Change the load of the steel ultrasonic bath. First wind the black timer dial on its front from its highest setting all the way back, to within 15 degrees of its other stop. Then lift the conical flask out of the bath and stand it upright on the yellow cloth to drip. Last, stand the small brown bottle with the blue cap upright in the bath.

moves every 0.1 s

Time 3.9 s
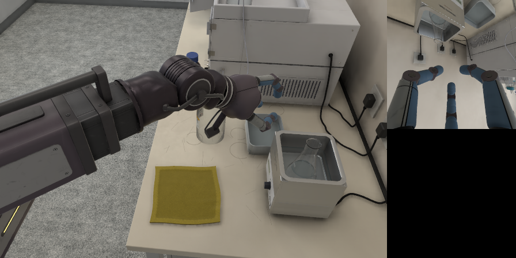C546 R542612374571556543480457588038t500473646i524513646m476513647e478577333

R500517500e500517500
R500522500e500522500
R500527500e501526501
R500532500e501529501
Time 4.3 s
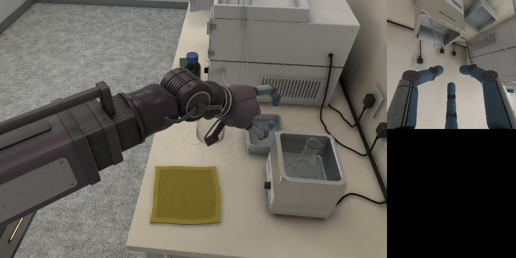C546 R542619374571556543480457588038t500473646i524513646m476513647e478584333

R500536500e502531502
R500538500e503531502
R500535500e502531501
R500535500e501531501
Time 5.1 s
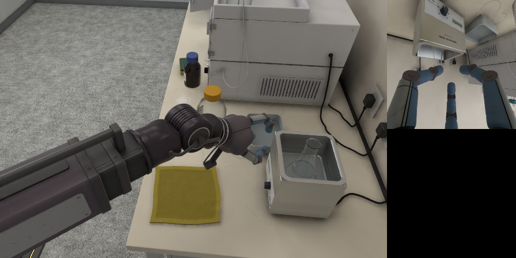C546 R542640374570557543481457588038t500473646i524513646m476513647e478603334

R500534499e501531500
R500534499e500531500
R500534500e500531501
R500535500e501531501
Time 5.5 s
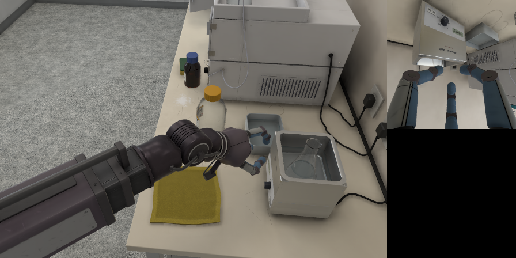C546 R542650374570557543481457588038t500473646i524513646m476513647e478613333

R500535500e501531501
R500535500e501531501
R500534500e500531501
R500534500e500531500
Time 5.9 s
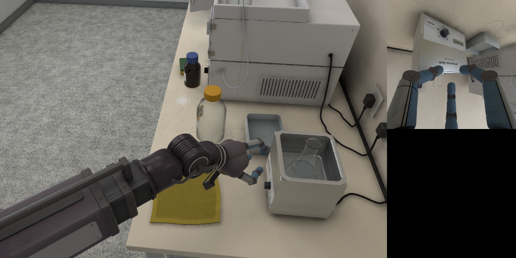C546 R542659374570558543481457588038t500473646i524513646m476513647e478623334

R500533500e500531500
R500534500e500531500
R500534500e500531500
R500534500e500531500
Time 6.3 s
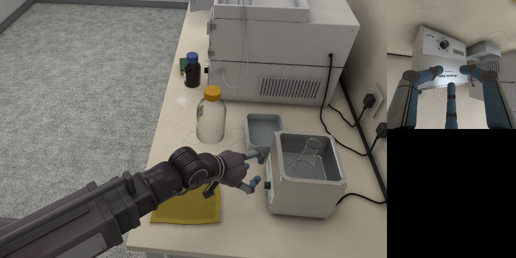C546 R542670374570557543481457588038t500473646i524513646m476513647e478633334

R500533500e500531500
R500534500e500531500
R500534500e500531500
R500534500e500531500
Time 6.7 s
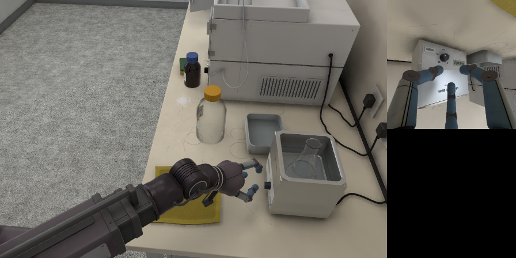C546 R542680374570557543481457588038t500473646i524513646m476513647e478643334

R500532500e500531500
R500528500e498531499
R500523500e498526499
R500517500e499519499
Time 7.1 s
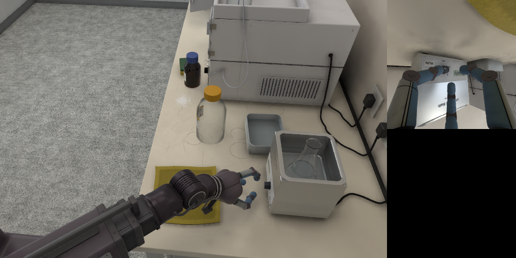C546 R542689374571556543480457588038t500473646i524513646m476513647e478653333

R500510499e500511500
hold
hold
hold
R510504503501498504500
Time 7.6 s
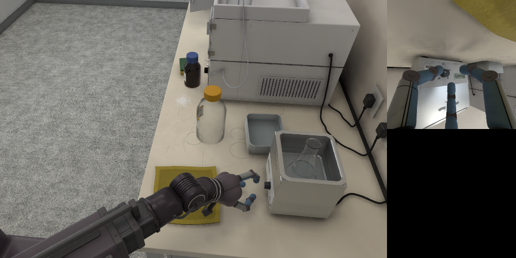C546 R542690374571556543480457588038t500473646i524513646m476513647e478656333

R519508506501495507500
R526508509
R525505511
R519502509
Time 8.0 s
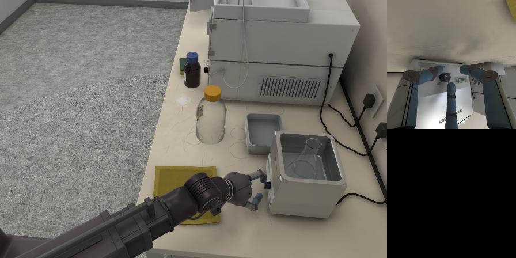C546 R548692376566559547479455587038t500473646i524513646m476513647e487656334

R514500506501499501500t500502500i498499500m502499500
R510500502503498502500t500508500i493496500m507496500
R507500500505497503500t500511500i490495500m510495500
R504500499503498502500t500505498i492496497m508496497
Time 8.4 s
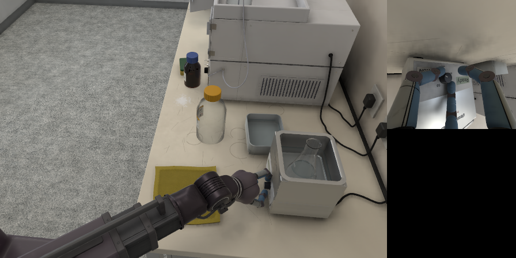C546 R552693378564560549478453585027t500478647i519511647m481511647e491656335

R502500500498501499500t500512494i484491491m516491491
R501502502491505494500t500519489i478487484m524484483
R500502503482508490500t500514493i486492491m518487488
R499502504473509487500t500515493m518485488
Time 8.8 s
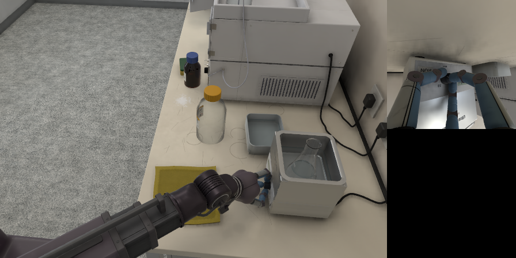C546 R552693378567560544479459589012t500481645i503501637m484512645e490656338

R499502504464508486500t500516491i495497497m521483485
R500502503457505488500t500518490i493496496m524481483
R500501503454501491500
R500500502452498495500i495497497
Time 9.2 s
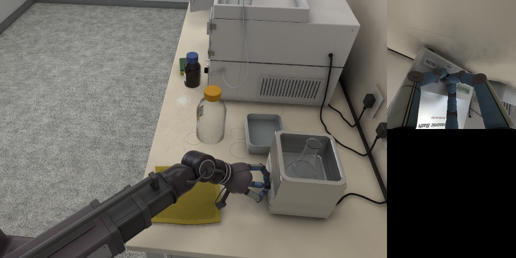C546 R552694378578561514482500598011t500481645i501501636m483511645e486656353

R501500501452495499500m524481482
R501499501452493503500
R501499501452493506500
R501499502452494511500
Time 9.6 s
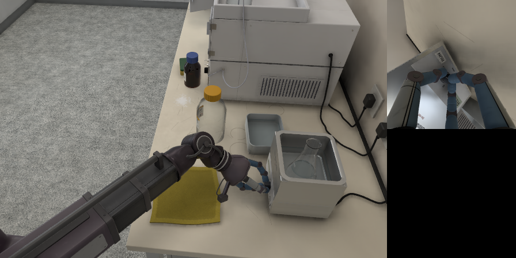C546 R552694377578562487476548584011t500481645i501501636m483511645e487656367

R501498502454496514500
R502498503458499517500
R502497504463501519500
R502498504471503517500t500517491i496497498m525480481
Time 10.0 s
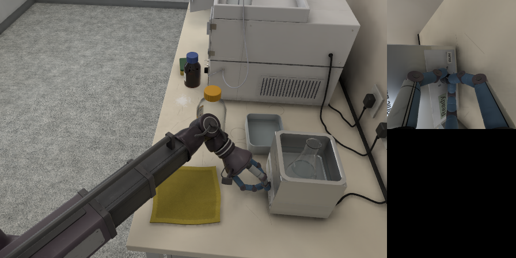C546 R552693377568561459465576554011t500482644i501502636m482511646e494656383

R501498504480504513500t500513494i497498498m520485487
R501499503490502507500t500504498i499499499m507494496
R500500502498499501500t500499500i500500499m500500499
R499501501508496495500t500498500i501500500m499500500
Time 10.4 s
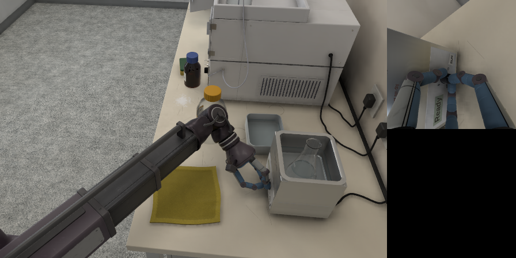C546 R552693377560560447458580543012t500482644i501502636m481512647e498656391

R498502500517494489500t500498500i503501500m499500499
R498503499530495483500t500498500i503502501m499500500
R498503498541498480500t500499500
R498503498551502481500m499501500
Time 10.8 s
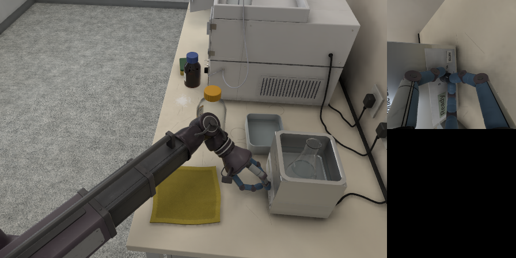C546 R552693377572561466467573560017t500477645i503503637m480512646e491656380

R498502499558506485500
R499501499562508490500t500501499i501500500
R499499499563508496500
R500499498562506504500
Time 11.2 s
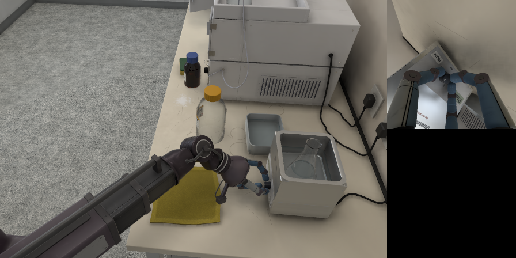C546 R552694378578562496479533592019t500477645i504503637m479513646e485656360

R500497497559502510500
R501497497550496514500
R502495496540492514500t500500501i505503503m499500500
R502495497526492511500t500501501
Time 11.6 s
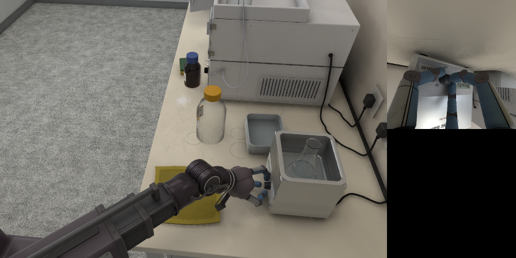C546 R551694378572561533481472594019t500478644i504503637m479513646e488656341

hold
hold
hold
hold
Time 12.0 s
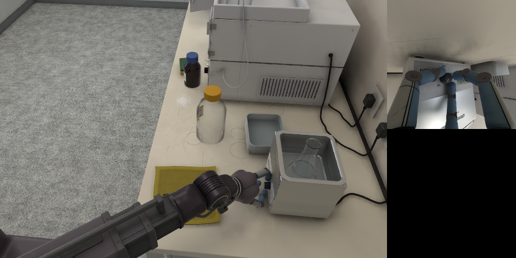C546 R552693378565560547479455587022t500478645i509506639m479513646e491656336

R500500501500500500500
R500500500501499501500t500497501i508503507m502498501
R501500500504497502500m507495501
R502499499504497503500i506502506
R502499500502499501500i499500502m505497500
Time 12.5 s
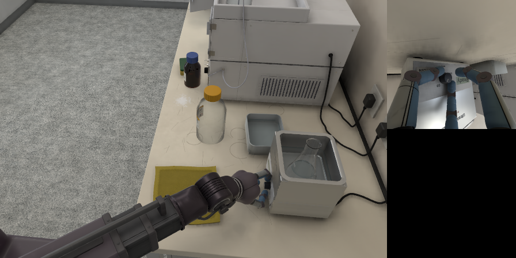C546 R552693378563559550478452585026t500475646i516509646m482511648e492656334

R501500500495503497500t500507498i492496496m509494495
R500502502487507493500t500516493i482490488m519488487
R499504503479509489500t500523489i475486481m527483480
R498503503469509487500t500520490i481489486
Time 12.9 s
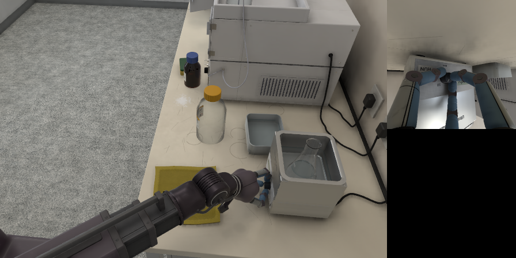C546 R552693378568560541480461590013t500479645i504502639m485511646e490656339

R498503503461507486500t500520490i486492491m526481480
R499502502456504488500i489493493m527481480
R500501502453500492500i490494494
R501500501452497496500
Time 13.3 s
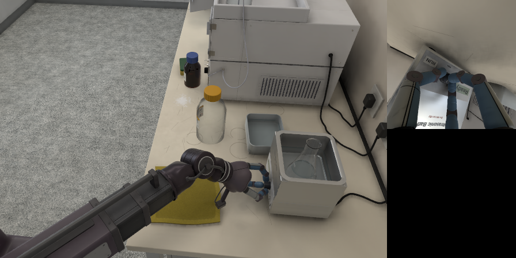C546 R552694378578561511481505598011t500480645i501501638m484511646e485656355

R501500501452495500500
R501499500452494504500
R501499501453494508500i491495495
R502498501453495512500
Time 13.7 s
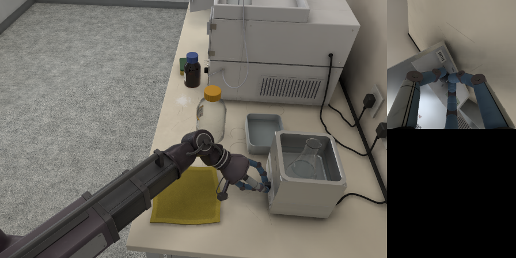C546 R552694377577561484476552582011t500480645i501501638m484511646e487656369

R502498502455497516500
R502497502459500519500i491496495m528481479
R502497503466502518500
R502497503475504516500
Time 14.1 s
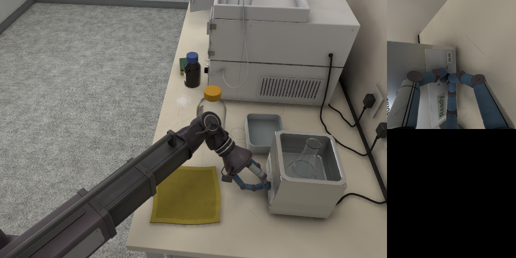C546 R552693377567561456463577551011t500481645i501502638m484511647e494656385

R502498502484503511500t500511496i495497497m517488490
R501499502493501505500t500501500i499499499m502498499
R500500501502498499500t500498500i501500499m500500499
R499501500511495492500t500497500i502500500m499500499
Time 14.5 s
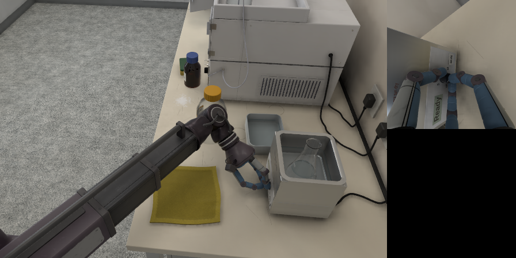C546 R552693377560559447458580542012t500480645i500502639m483512648e498656391

R499502499522495486500t500497500i503501500m499500499
R498503498535496481500t500498500i503502501m498500500
R498502497546500480500t500497500i503502501m497501500
R498502498555503482500
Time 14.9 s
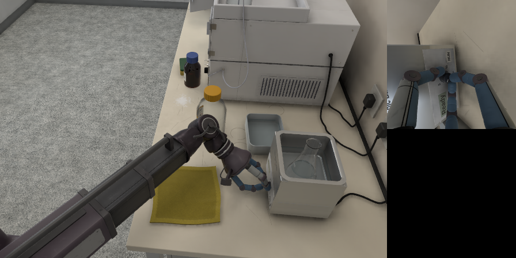C546 R552694377573561468469570564018t500476645i503503639m481512647e490656378

R498501499560507487500
R499500499563508493500i511505504m498501500
R499499499563507500500t500500501i514507506m498500500
R500497498561504506500i515507506
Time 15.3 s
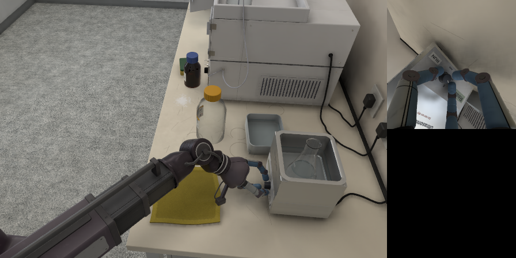C546 R552694378579562499480526595024t500474645i508506641m479513647e485656358

R500496497555500512500i510505504
R501495496546495515500t500500501i506503502
R502495496535492513500
R502495498521493509500i502501501
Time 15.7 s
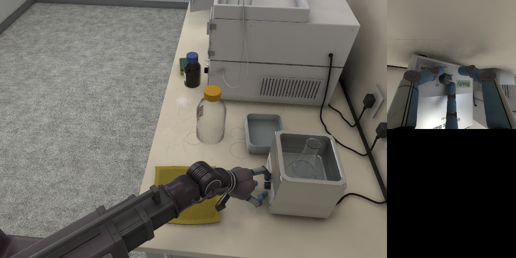C546 R551693378569561539481463591034t500474647i521512646m478513647e488656340

hold
hold
hold
Rm498500500
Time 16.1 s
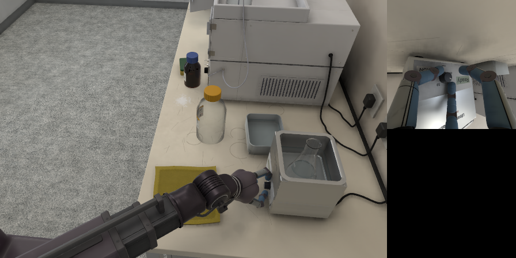C546 R552692378565560547479454587035t500474647i522513647m478513646e490656336

R500501500501500500500t500502500i499499500m500499500
R501501499503498502500t500505500i496498500m506496500
R502500499505495504500t500505500m508495500
R503500499504496503500t500505500i496498500m504498500
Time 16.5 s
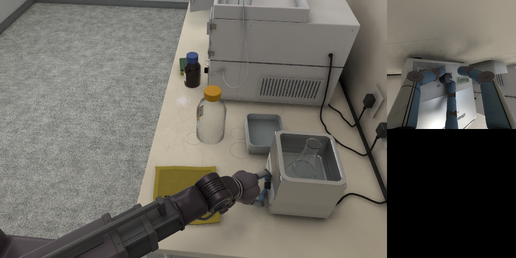C546 R552693378563559550478452585028t500478647i520511647m481511647e491656335

R502500500500499500500t500500499i496498500m499500500
R501502501492505495500t500500499i496498500
R500503503484509491500t500501500i498499500m501498500
R499503503474510488500t500510497i492495495m511492495
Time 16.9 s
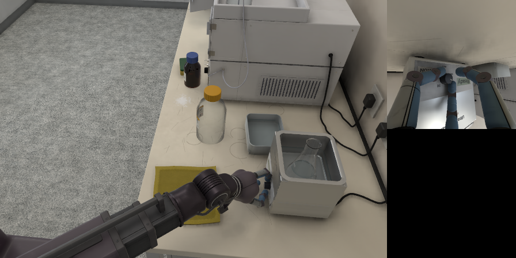C546 R552693378566560545479457588025t500478646i516509647m481512647e490656337

R500503504466509486500t500518492i482489488m522486488
R500502503459505487500t500524487i474485481m531481479
R500501502455502489500t500522488i481489486m529481480
R500500502452498493500i489494493m527479480
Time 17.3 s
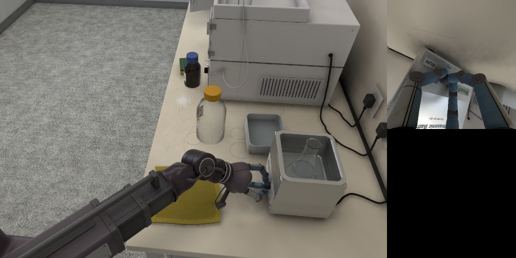C546 R552694378578562512482503598009t500482646i501500636m486512646e486656352

R501499501452495497500t500522488i493496497
R501499501452493502500i495498499m525479480
R501498502453493505500m525478480
R501498502456494508500
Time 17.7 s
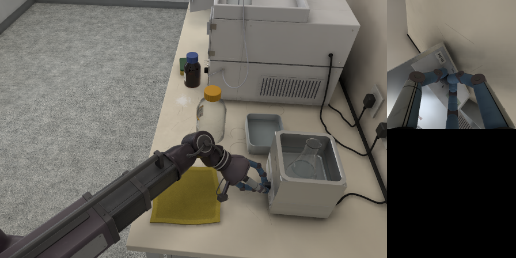C546 R552694377578562488477545586008t500482646i500500636m486513646e487656367

R501498503461495510500m525477479
R501498503470496510500
R501498503478497508500t500519490i496498499m523479481
R501499503488498505500t500508497i498499500m510490494
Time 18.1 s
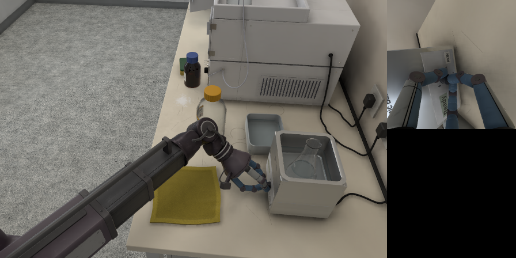C546 R552694376572561468469570564009t500483646i500500636m485512647e490656378

R501499503496498502500t500499500i500499500m501501500
R499499503t500499500i501500500m500501500
R497499503t500498499i502501499m500501499
R491497503497499500500t500499499i502501500m499501499
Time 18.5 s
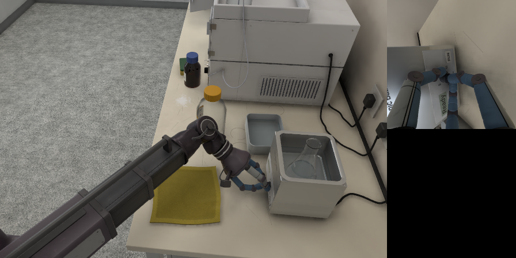C546 R551693377572561467467572561013t500478646i501501636m484514647e490656379

R484494503492498500500t500501499i501501500m500500499
R478490503488498499500t500496500i510506504m494502500
R476487502488497497500t500488500i520511507m489504500
R481488501491497496500t500483500i526515508m485506500
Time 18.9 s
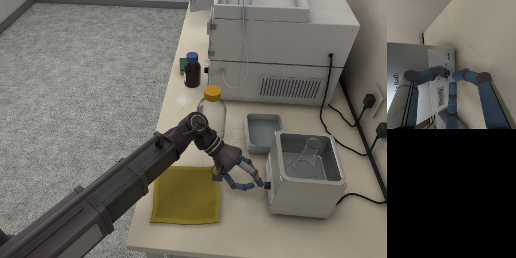C546 R545690378574556462467579552031t500472646i512507641m477516647e485656382

Rt500487501i523513507m487505500
Ri516509504
Ri509505502m496501500
R500500500499500500500t500499500m498500500
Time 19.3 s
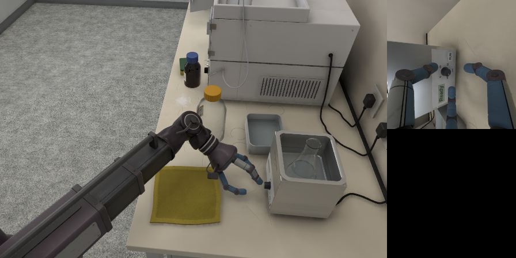C546 R543689378575553462468581549060t500462647i532518646m467520647e481656382

hold
Ri502501500
R500500500
R500497500
R500492500e500492500
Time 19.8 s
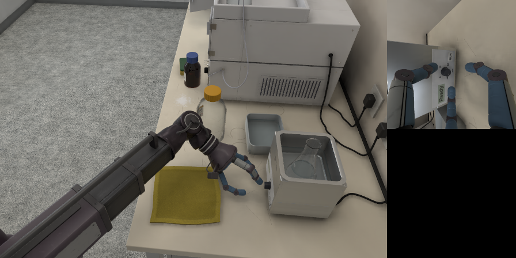C546 R543688378575553461468581548062t500461647i534520646m466520647e481656382

R500485500e500486500
R500478500e500479500
R500472500e500474500
R500467500e499471501
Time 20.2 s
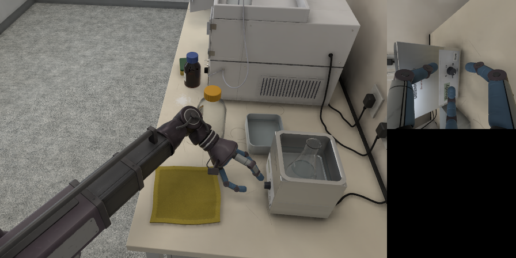C546 R543683378575553461468581548062t500461647i534520646m466520647e481650382

R500463500e498469501
R500463500e498469501
R500463499e499469500
R500465499e500469500
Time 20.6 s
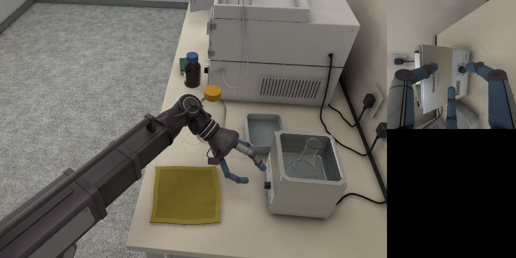C546 R543672378576552461469582548062t500461647i534520646m466520647e481640382

R500466499e500469500
R500465500e500469501
R500465500e500469501
R500465500e500469501
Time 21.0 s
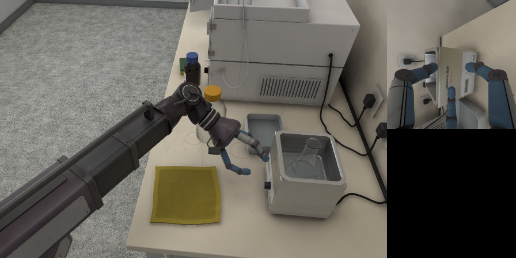C546 R543663378576551461469582548062t500461647i534520646m466520647e481630382

R500466500e500469500
R500466500e500469500
R500467500e500469500
R500466500e500469500
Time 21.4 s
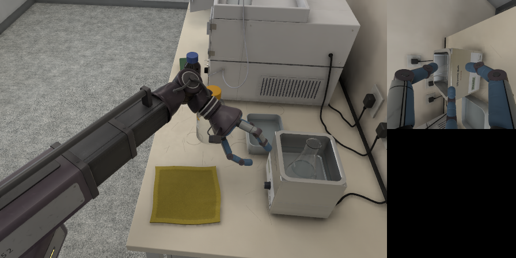C546 R543652378576551461469582548062t500461647i534520646m466520647e481620382

R500466500e500469500
R500465500e500469500
R500466500e500469500
R500466500e500469500
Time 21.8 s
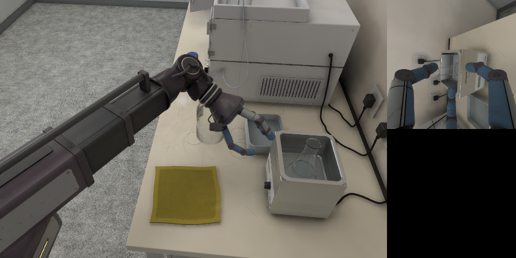C546 R543642378576551461469582548062t500461647i534520646m466520647e481610382

R500466500e500469500
R500467500e501469500
R500470499e502469499
R500476499e502472499
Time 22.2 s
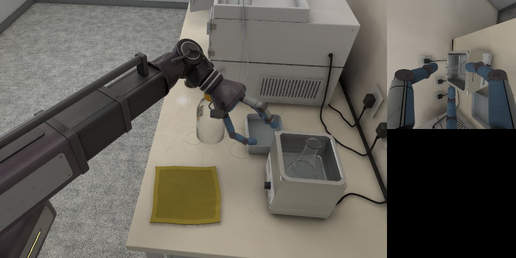C546 R543633378576552461469582548062t500461647i534520646m466520647e481600382

R501482499e502479499
R500490500
hold
hold
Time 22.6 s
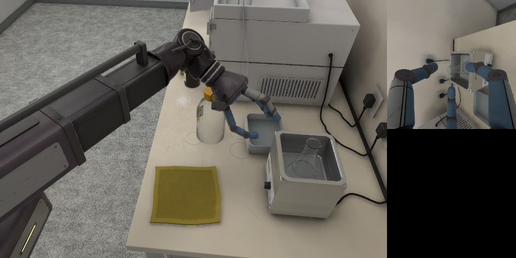C546 R543628378575553461468581548062t500461647i534520646m466520647e481595382

hold
R509503501500499502500
R518507503499497505500
R533513505499495510500
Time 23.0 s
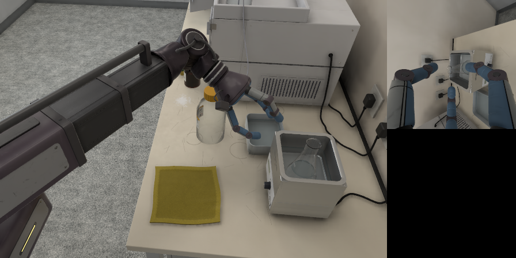C546 R546629378575555462465581547062t500461647i534520646m466520647e483595382

R543518506498494514500
R549521507498493516500
R551522507498492517500
R550521507498492517500
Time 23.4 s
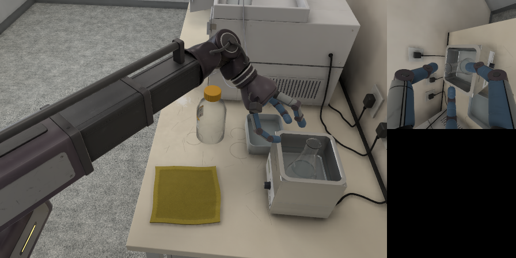C546 R561636381567566466448575542062t500461647i534520646m466520647e499595384

R548520506498492516500
R541517505498493514500
R532513504499494511500
R520508502499497507500
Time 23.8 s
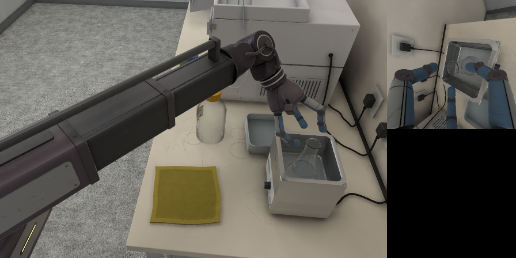C546 R573641383559575469435567536062t500461647i534520646m466520647e517595385

hold
R503501500
hold
hold
R507508495503499506500
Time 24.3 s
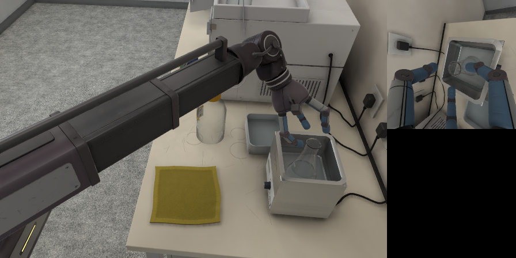C546 R575642383558576469433565536062t500461647i534520646m466520647e520595385

R513516490507499511500
R516522489509499517500
R512523492511500519500
R507522496511500520500
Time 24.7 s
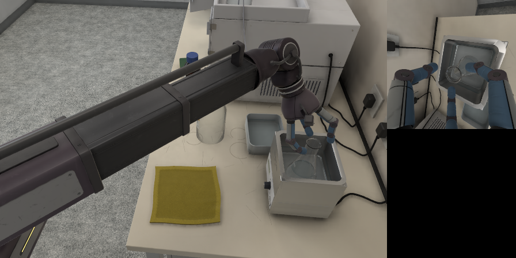C546 R578647380549584474426555539062t500461647i534520646m466520647e530595380

R504519498511500519500
R502516499509500517500
R501513499508500515500t500503500i498499500m502498500
R500509500506500512500t500509500i493496500m507496500
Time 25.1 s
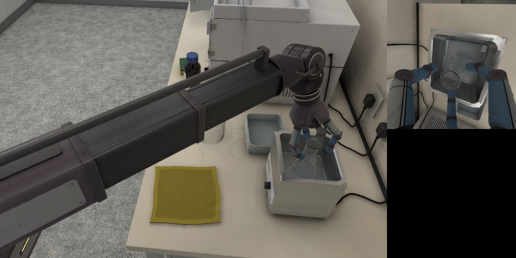C546 R579653380530594484417534544062t500461647i534520646m466520647e540595375

R500506500505500509500t500512500i490494500m510494500
R500503500504501506500t500512500i490494500m511494500
R500501500502502503500t500512500i490494500m511494500
R500500500501501501500t500505500i491495500m509495500
